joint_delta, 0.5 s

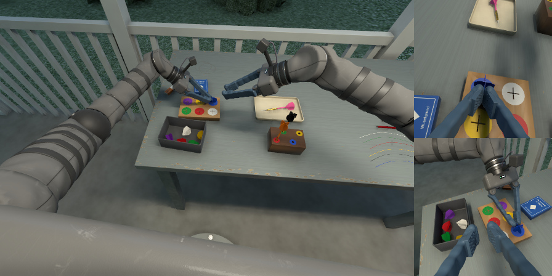R joints 71 39 -76 98 -92 53 -49, 573 14 191, 14 80 -59, 99 -15 3, 14. L joints 54 22 -44 52 -114 87 -99, 681 99 43, 8 -74 -67, -99 -11 -1, 0. Camera 91 11 615, 56 9 -83, 15 -99 0

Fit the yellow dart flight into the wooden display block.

L500500500500500500500514
